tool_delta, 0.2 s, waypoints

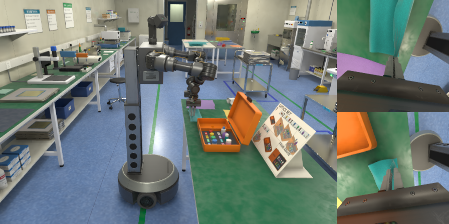R 197 732 1843, 0 100 0, -100 0 1, 7. L 195 731 2063, 0 100 0, -100 0 0, 2. Base. Camera 784, 0 36 93, 100 -1 0

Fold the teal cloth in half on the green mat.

R501501502500500500497 L500502502500500500498 B500500500
